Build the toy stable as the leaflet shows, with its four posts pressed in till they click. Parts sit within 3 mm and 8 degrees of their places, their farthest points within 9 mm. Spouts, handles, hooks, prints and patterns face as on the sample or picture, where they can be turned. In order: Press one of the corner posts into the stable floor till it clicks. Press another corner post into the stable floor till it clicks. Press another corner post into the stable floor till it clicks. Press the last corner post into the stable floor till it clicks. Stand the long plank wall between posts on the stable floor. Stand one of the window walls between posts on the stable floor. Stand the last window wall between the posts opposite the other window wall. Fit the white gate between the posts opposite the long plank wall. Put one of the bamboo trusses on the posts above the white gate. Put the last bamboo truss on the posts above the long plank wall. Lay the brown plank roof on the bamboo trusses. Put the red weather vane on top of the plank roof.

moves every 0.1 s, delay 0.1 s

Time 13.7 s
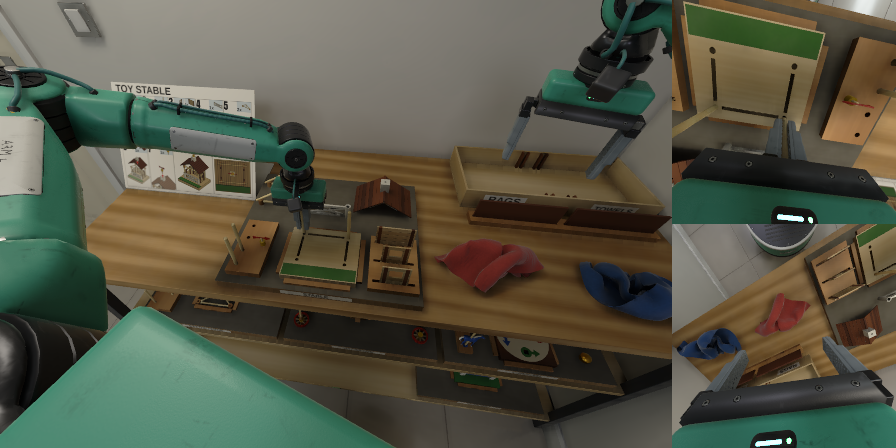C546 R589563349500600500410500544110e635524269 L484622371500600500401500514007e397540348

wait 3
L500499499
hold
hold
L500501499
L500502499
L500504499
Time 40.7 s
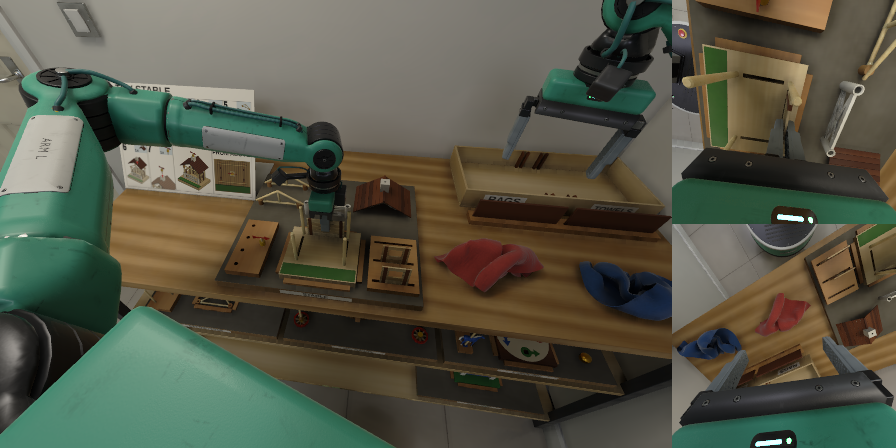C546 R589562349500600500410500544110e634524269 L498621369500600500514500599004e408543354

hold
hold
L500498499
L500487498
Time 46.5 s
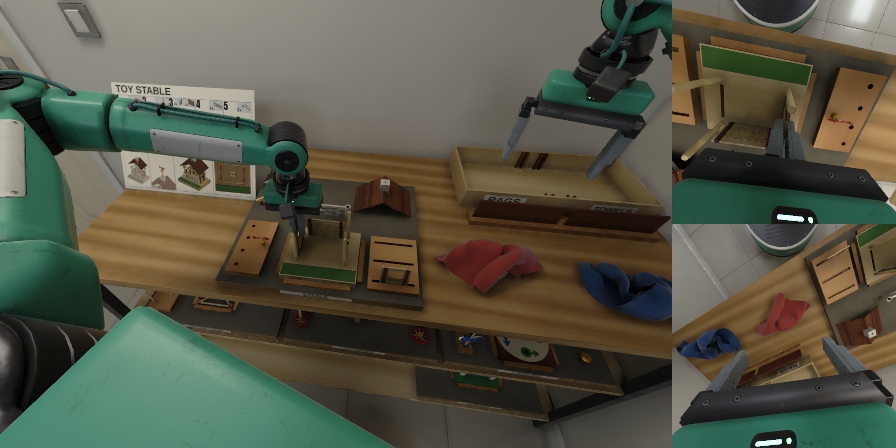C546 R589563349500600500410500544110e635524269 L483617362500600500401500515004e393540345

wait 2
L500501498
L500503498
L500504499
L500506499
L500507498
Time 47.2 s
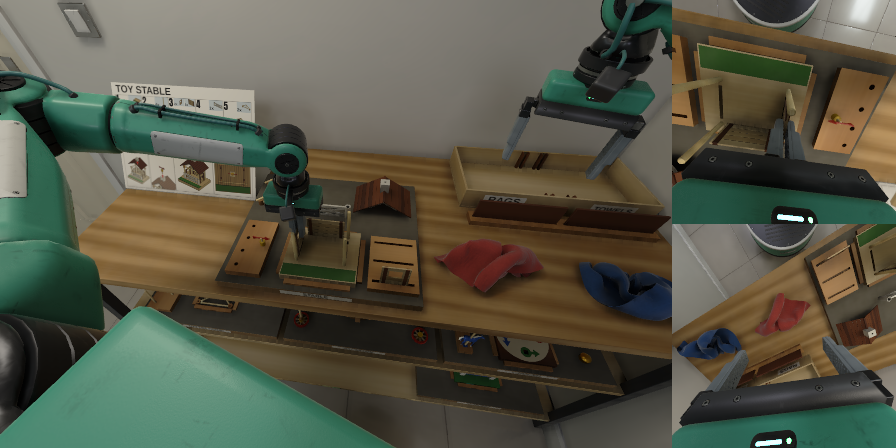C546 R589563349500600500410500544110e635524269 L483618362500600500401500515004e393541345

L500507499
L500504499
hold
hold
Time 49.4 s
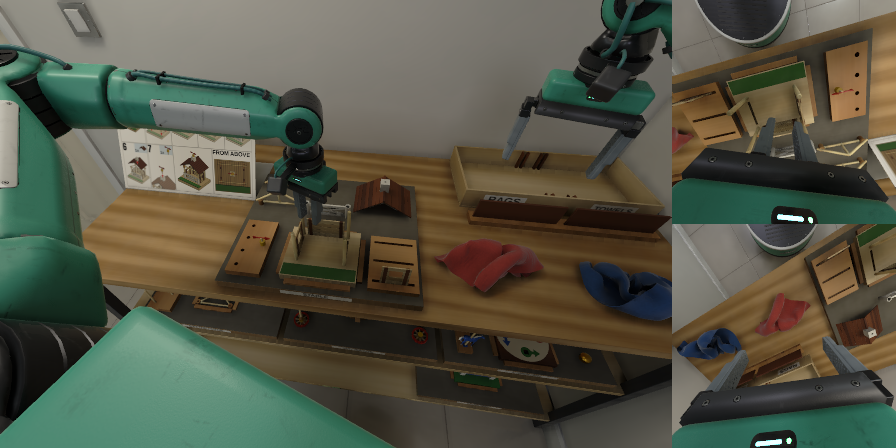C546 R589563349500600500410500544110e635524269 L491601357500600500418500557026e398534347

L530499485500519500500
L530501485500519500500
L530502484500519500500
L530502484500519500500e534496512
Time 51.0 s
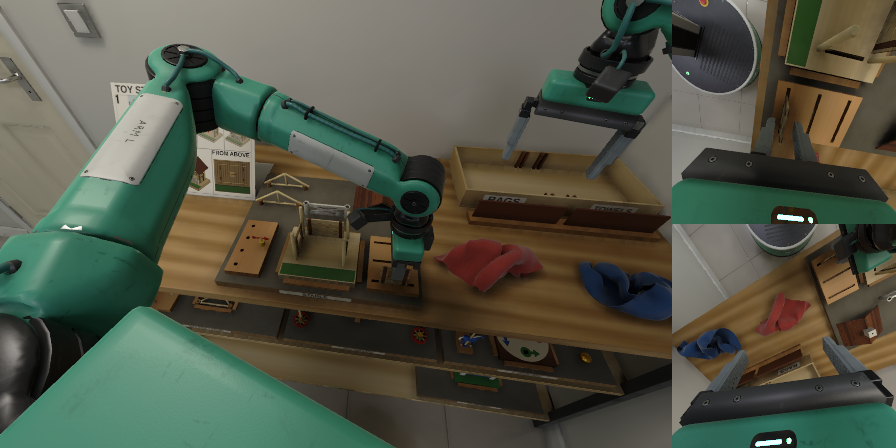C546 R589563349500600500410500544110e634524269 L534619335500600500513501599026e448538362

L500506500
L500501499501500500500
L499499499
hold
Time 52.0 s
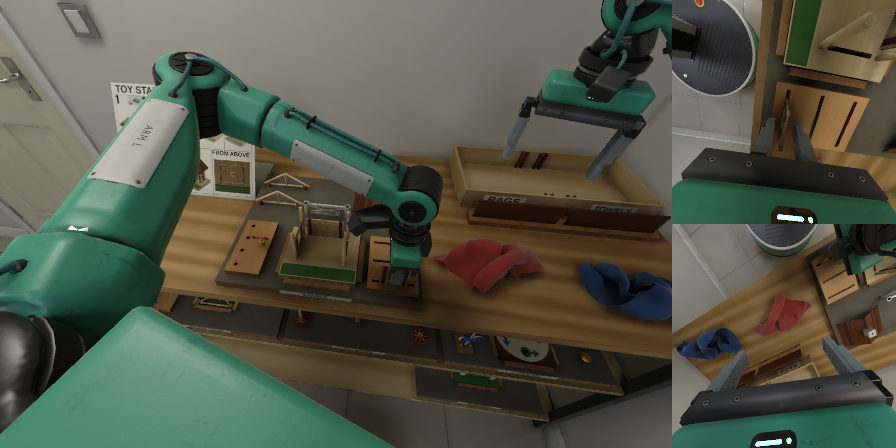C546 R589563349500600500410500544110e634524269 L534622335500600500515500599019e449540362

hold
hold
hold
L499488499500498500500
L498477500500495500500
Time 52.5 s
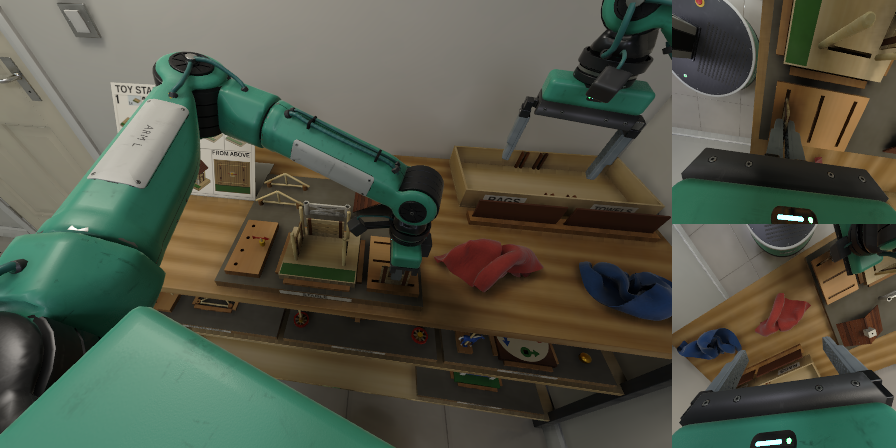C546 R589563349500600500410500544110e634524269 L534621335500600500514500599004e449540362

L493473505500490500500
L488474510500484500500
L484476512500481500500e479488497
L482477513500481500500e479485495
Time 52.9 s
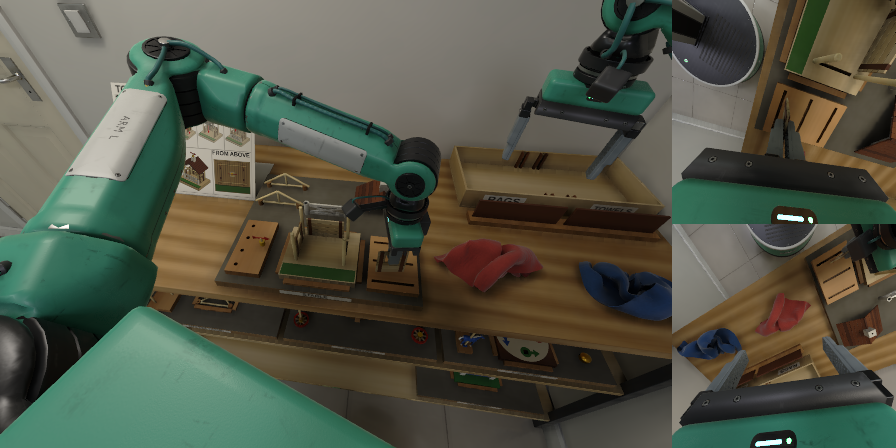C546 R589563349500600500410500544110e634524269 L530609339500600500492500600004e441534361

L483478513500481500500e479487495
L483477513500481500500
L483477514500481500500
L482478514500481501500
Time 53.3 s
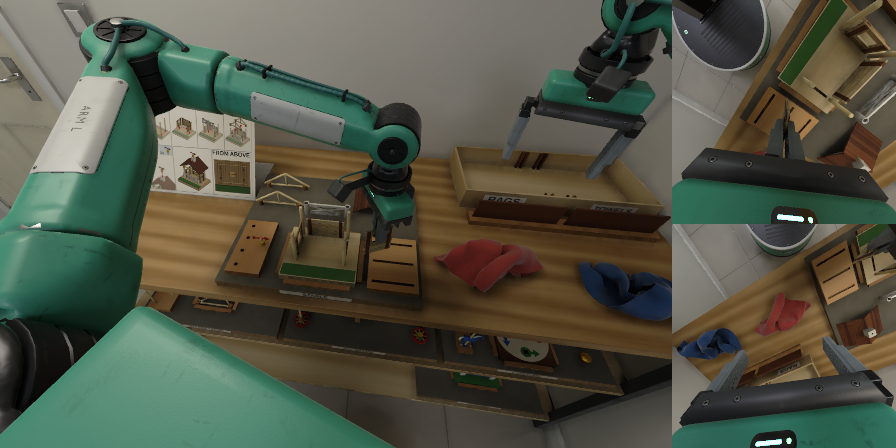C546 R589563349500600500410500544110e634524269 L524601345500600500467500595004e434530359

L483477514500481501500
L483477513500481500500
L483478513500481500500
L482481514500481500500
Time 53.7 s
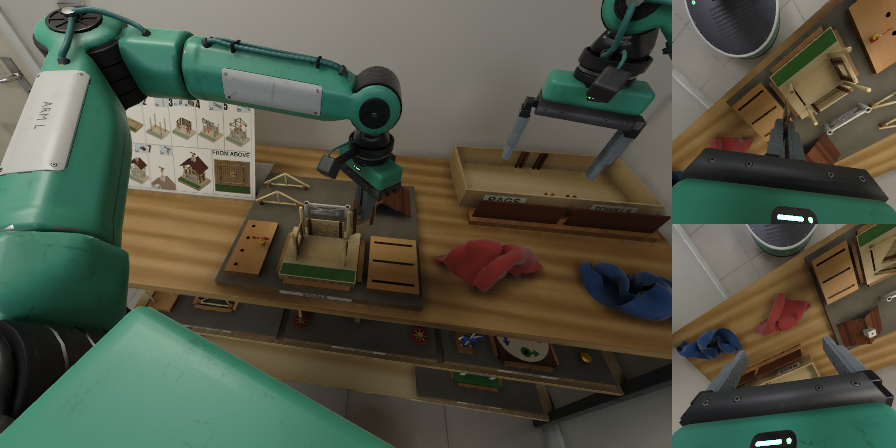C546 R589563349500600500410500544110e634524269 L516591351500600500441500581004e424526356

L484494513500481500500e486497495
L486508511500481500500
L492520506500481500500
L498528501500481500500
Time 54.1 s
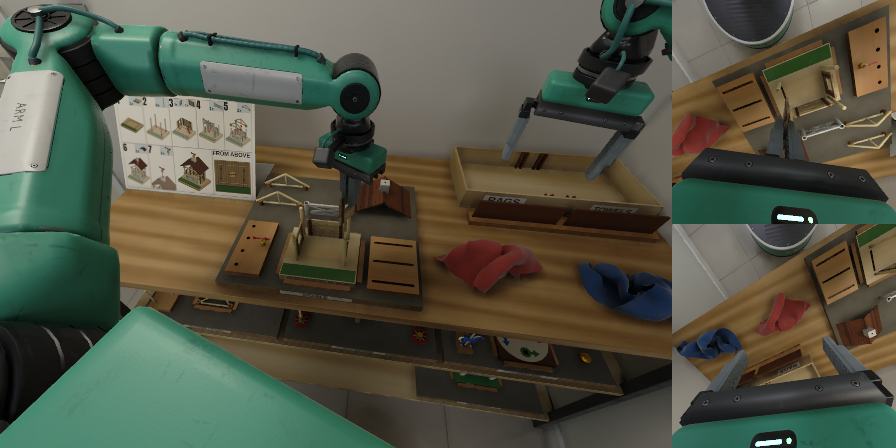C546 R589563349500600500410500544110e635524269 L510593357500600499418501558004e417527354

L500531499501481500500
L500531498500481500500e506509504
L500530498500481500500
L500529499500482500500
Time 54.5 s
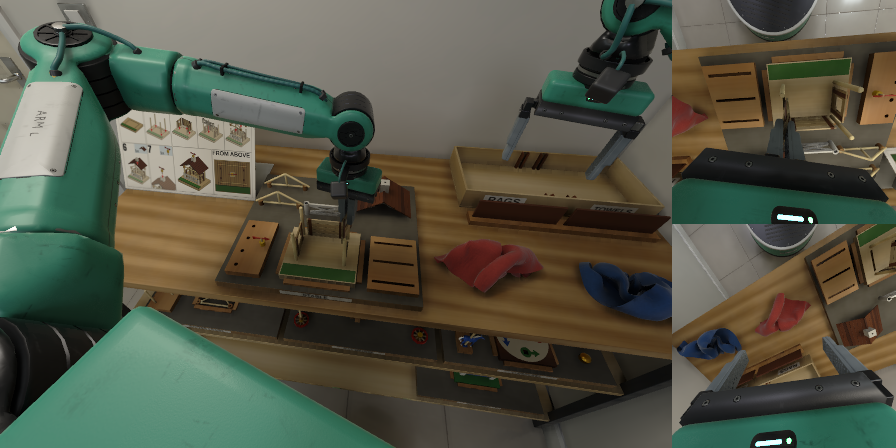C546 R589563349500600500410500544110e634524269 L510605357500600499406500535004e418530355

L500528498500485500500
L500524498500489500500
L500514499501494500500
L500505499
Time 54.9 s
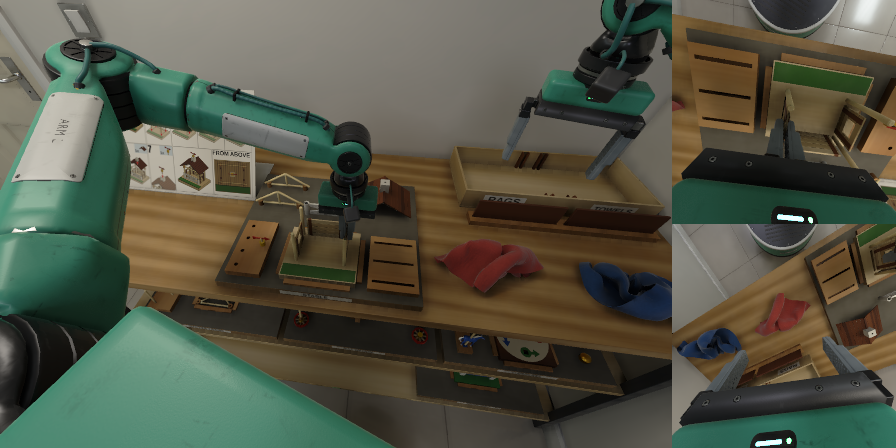C546 R589563349500600500410500544110e634524269 L510617357500600500401500515004e420535357

L500501499500500500500
hold
L500500499
hold
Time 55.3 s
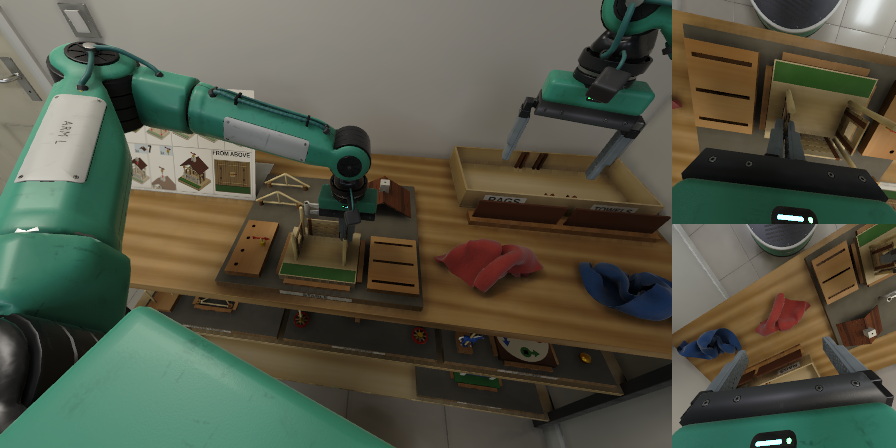C546 R589563349500600500410500544110e634524269 L510617357500600499401500515004e420536357

hold
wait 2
L500501499
L500503499
L500505498
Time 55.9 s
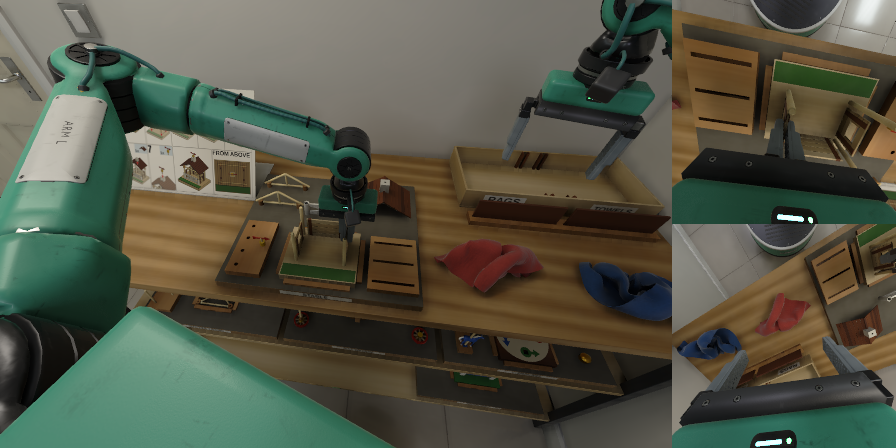C546 R589563349500600500410500544110e634524269 L510618357500600499401500515004e420536357

L500506498
L500507499
L500507499
hold
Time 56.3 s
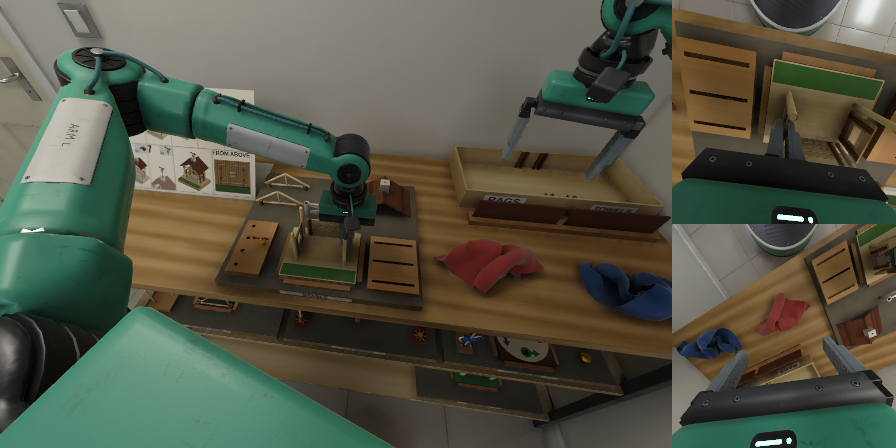C546 R589563349500600500410500544110e634524269 L510621357500600499401500515004e420538357

hold
hold
L500499499
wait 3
L500499499500500500526
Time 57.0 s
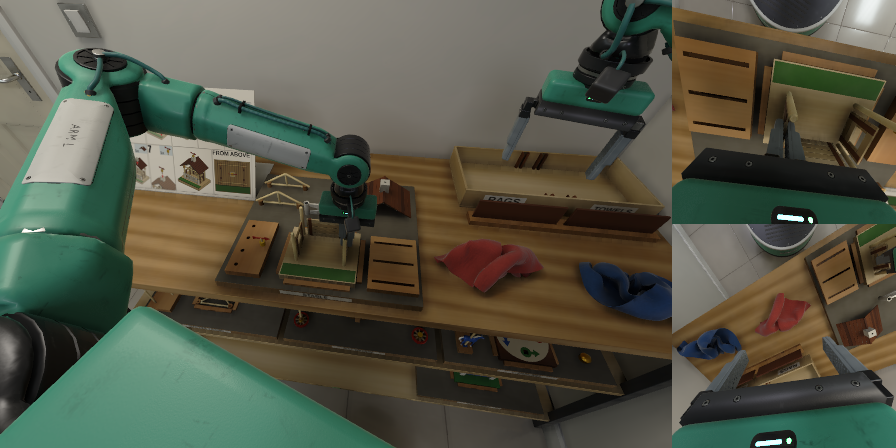C546 R589563349500600500410500544110e634524269 L510621357500600499401500515004e420538358

hold
hold
hold
L500496499501502500500
L500488499501507500500
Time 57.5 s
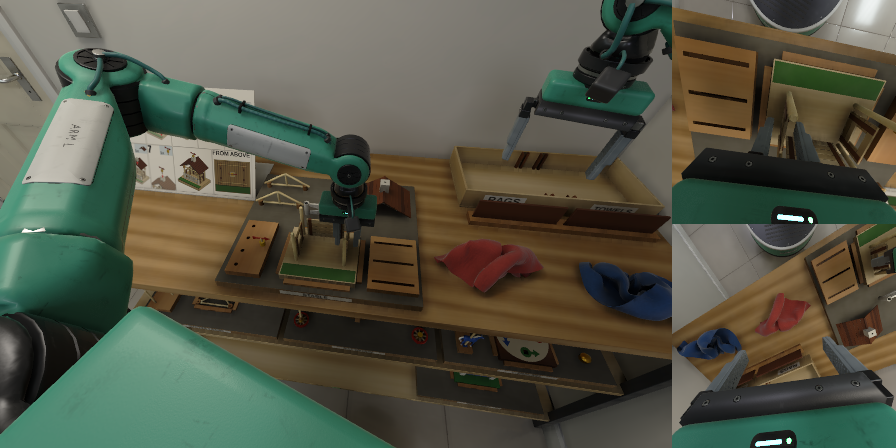C546 R589563349500600500410500544110e634524269 L510621357500600499401500515030e420538357

L500480499500512500500
L499476499500516500500
L499476500500518500500
L499476501500518500500
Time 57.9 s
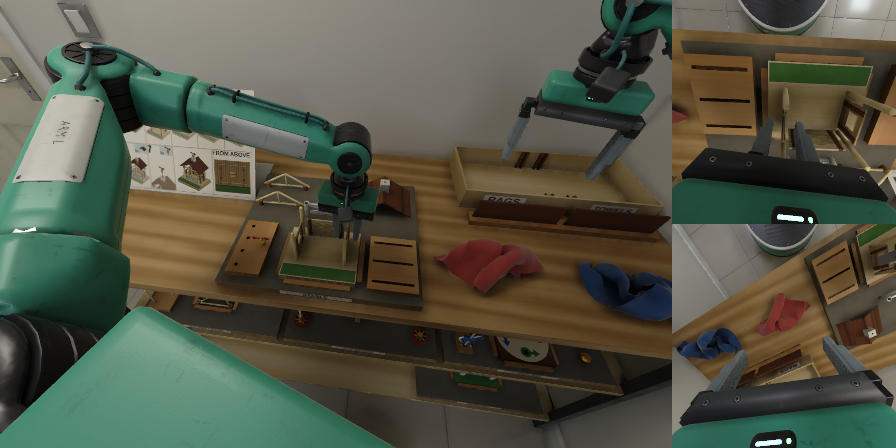C546 R589563349500600500410500544110e634524269 L510614357500600500405500531030e419535357

L499477504500518500500
L497479508500518500500e496491497
L495482513500519500500
L494488517500519500500
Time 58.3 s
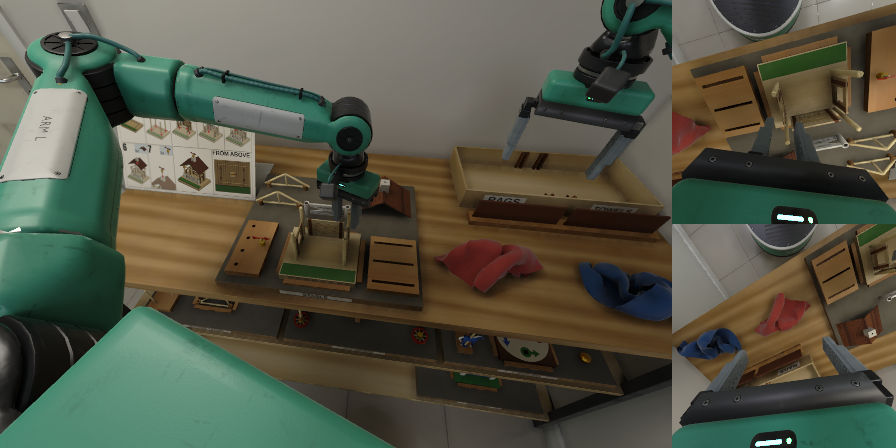C546 R589563349500600500410500544110e634524269 L509605359500600500417501556030e417532355

L493494519500518500500
L492500520500518501500
L492503521501518501500
L493506520501519500500
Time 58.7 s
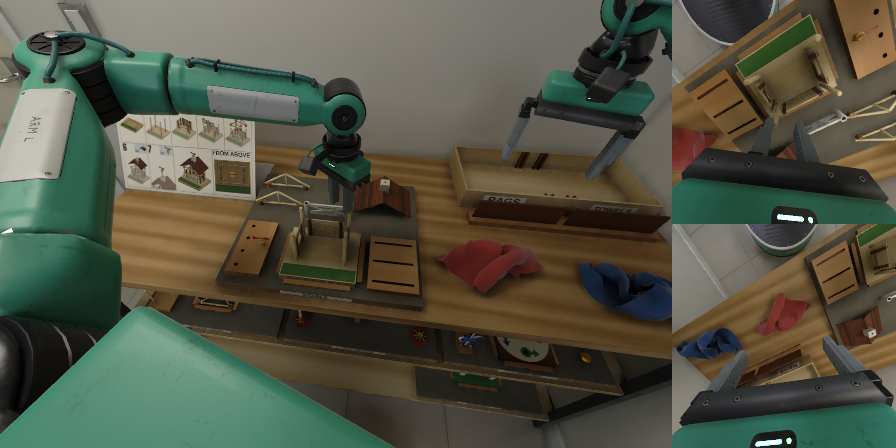C546 R589563349500600500410500544110e635524269 L506602369500600499439500579030e414533354

L493507519500519500500
L493508519500518500500e500505501
L493509519500518500500e500505501
L494510518501518500500e502507502
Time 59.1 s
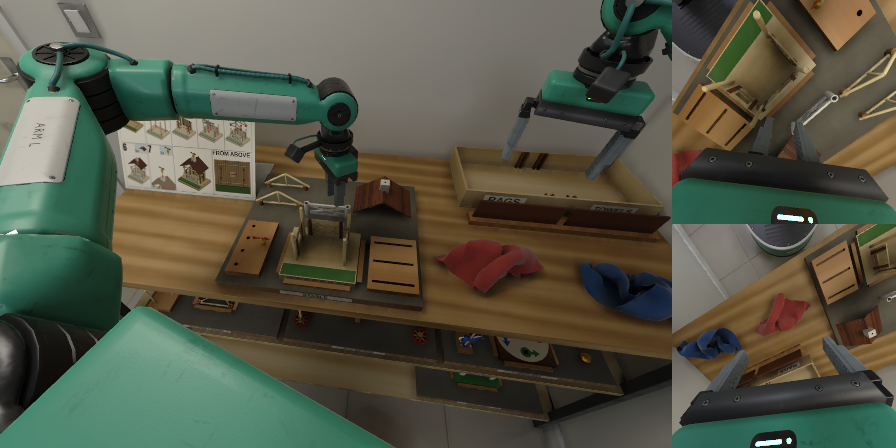C546 R589563349500600500410500544110e635524269 L503605378500600499463501593030e413536355

L494511518501519500500e501508502
L493512517500519500500e502507502
L494513516500518500500
L495515515501518500500
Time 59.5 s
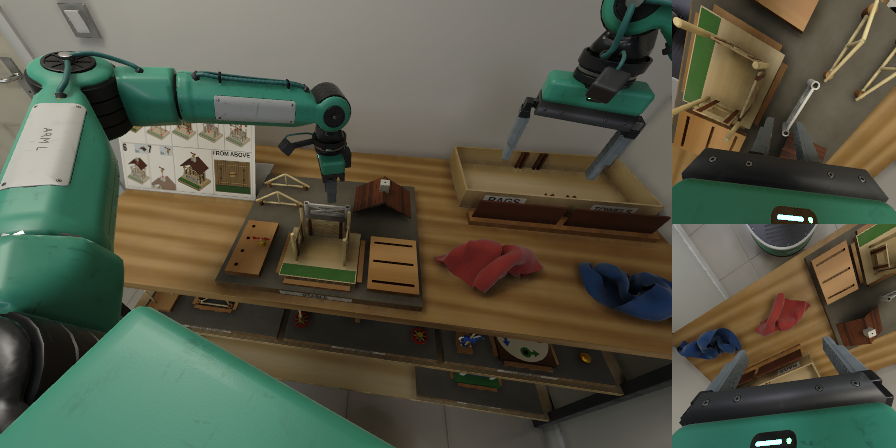C546 R589563349500600500410500544110e635524269 L500611386500600499491501600030e413539355

L496516512501517500500
L497517506500513500500
L499515502500508500500
L500508500
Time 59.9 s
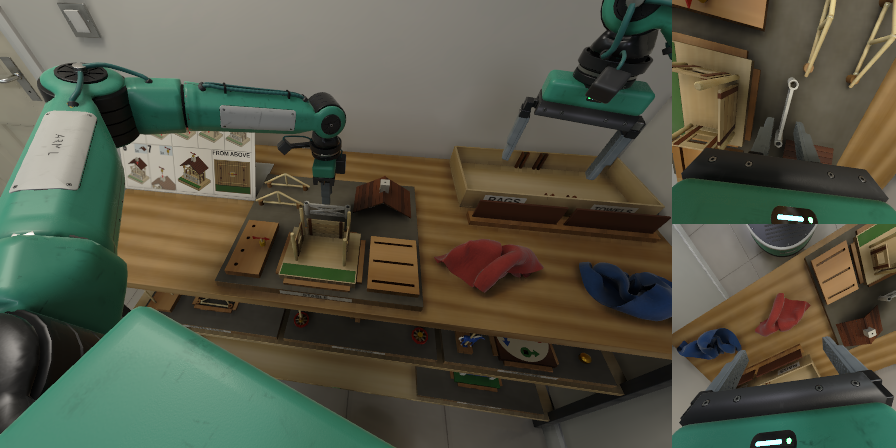C546 R589563349500600500410500544110e635524269 L498618391500600500512500599030e413542356

hold
hold
hold
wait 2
L500508499
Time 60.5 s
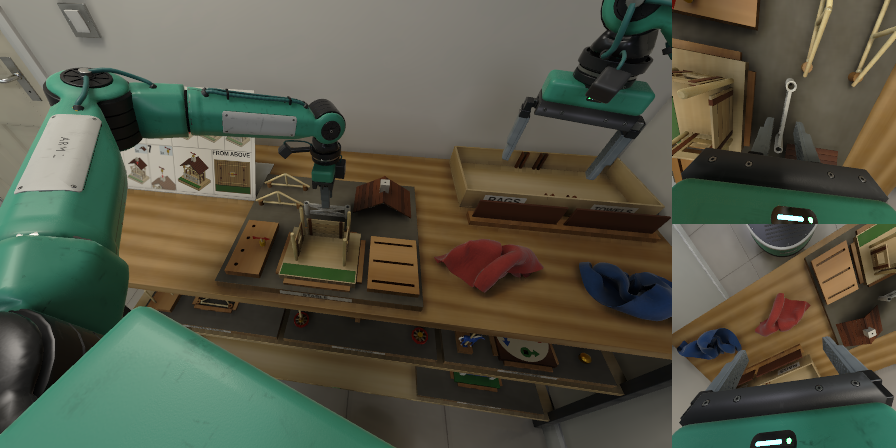C546 R589563349500600500410500544110e635524269 L498620391500600500514500599030e414544356

L500516499
L500518499
L500514499
L500508498
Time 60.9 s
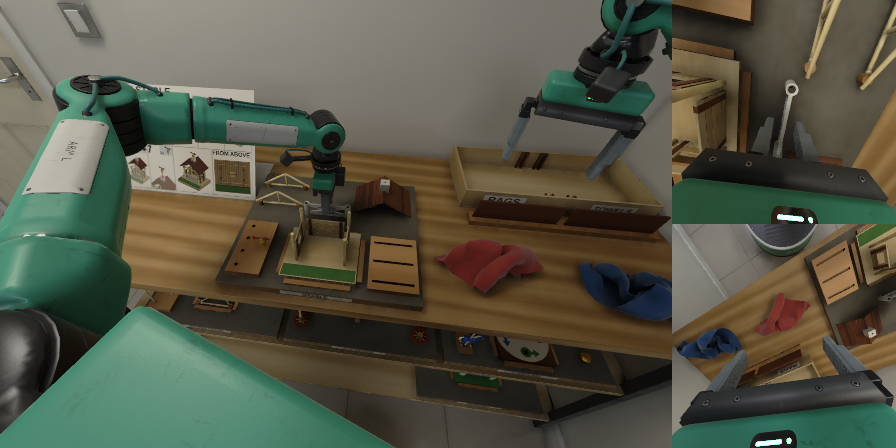C546 R589563349500600500410500544110e635524269 L498627391500600500514500599030e414546356

hold
hold
hold
L500499499501500500470
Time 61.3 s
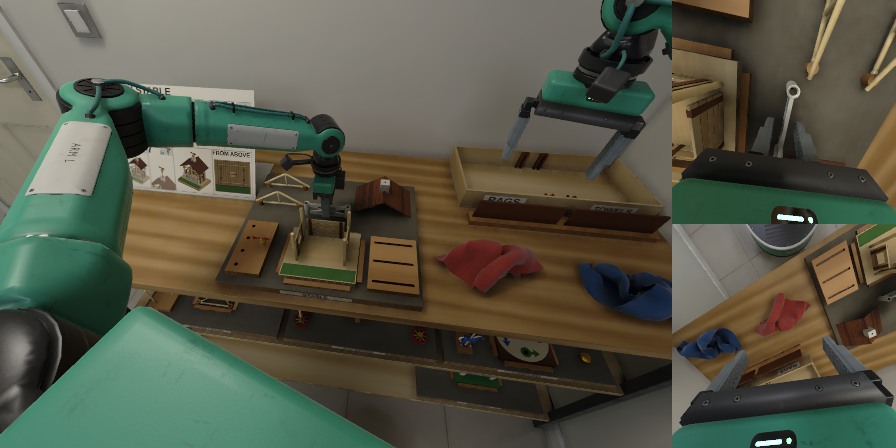C546 R589563349500600500410500544110e635524269 L498628391500600500514500599030e415547357

hold
hold
hold
hold
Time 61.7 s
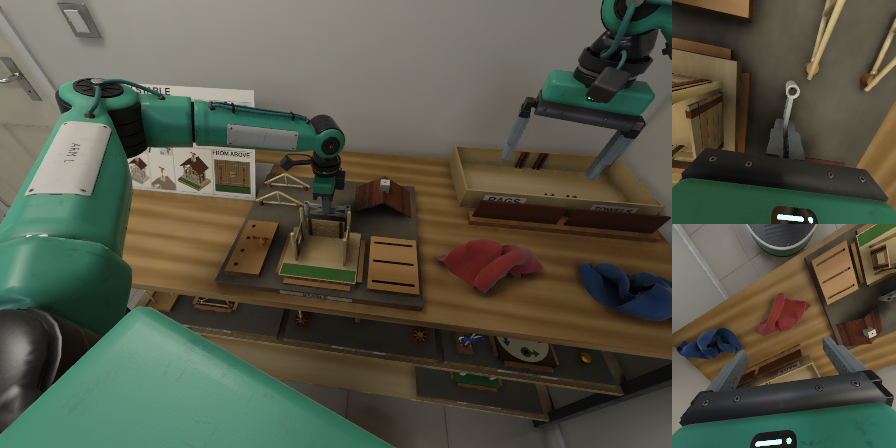C546 R589563349500600500410500544110e635524269 L498628391500600501514499599004e414547356

hold
hold
hold
L500487499e504493501
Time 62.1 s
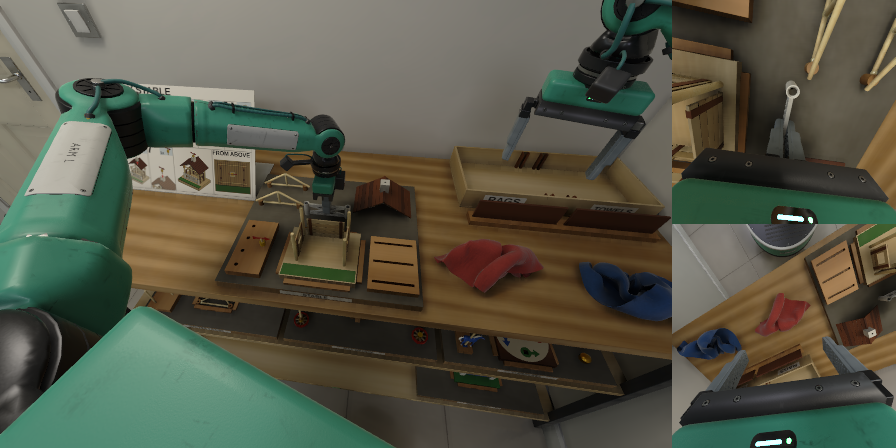C546 R589563349500600500410500544110e635524269 L498628391500600501514499599004e414547356

L500474499e500487499
L500461497e499483498
L500454492
L499453482
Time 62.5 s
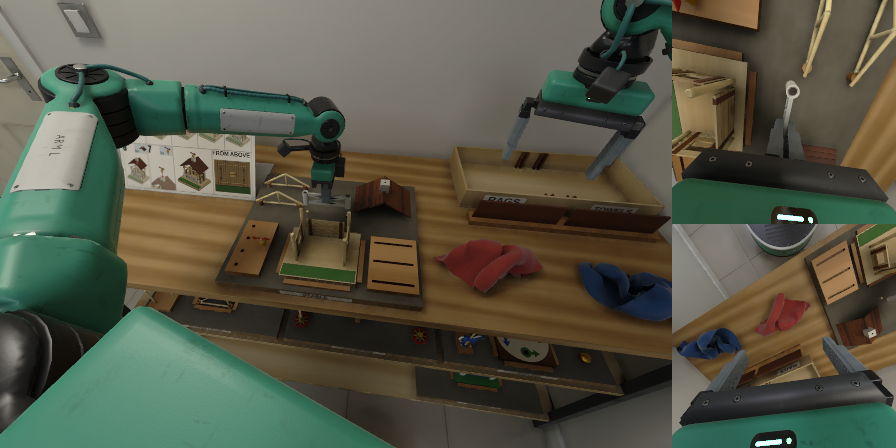C546 R589563349500600500410500544110e635524269 L498616391500600501514499599004e413542356

L498458472
L497466462
L497474454e490489493
L496482451499501500500e491490493
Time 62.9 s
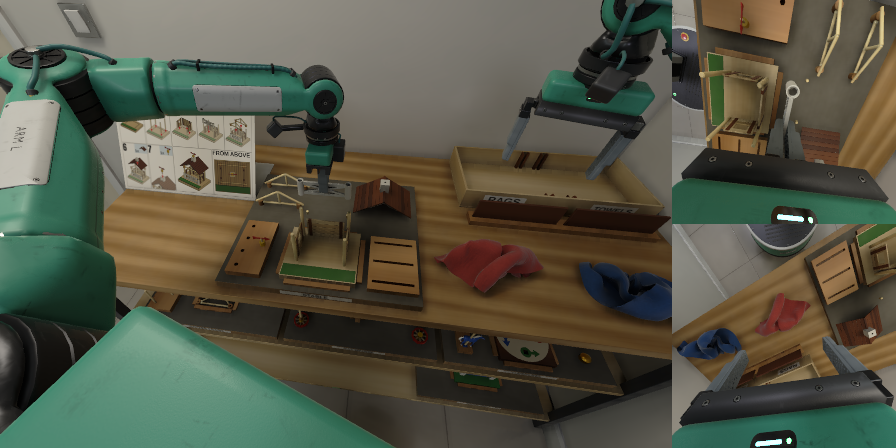C546 R589563349500600500410500544110e635524269 L497598375500600501514499599004e406535351

L496486448e489493493
L496493448e492496495
L497499452
L498508466
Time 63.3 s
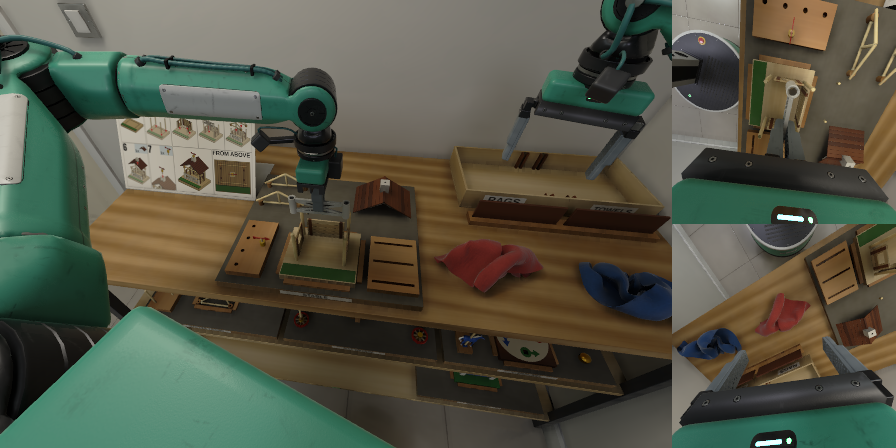C546 R589563349500600500410500544110e635524269 L495595354500600501515499599004e402532349

L499515481
L500513491
L500506497
hold
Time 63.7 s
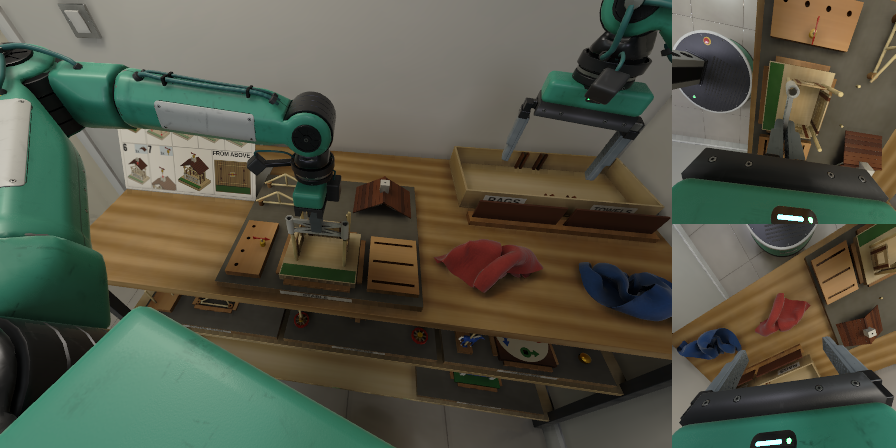C546 R589563349500600500410500544110e635524269 L494600349500600500515500599004e401534349

L500500499
hold
hold
hold
hold
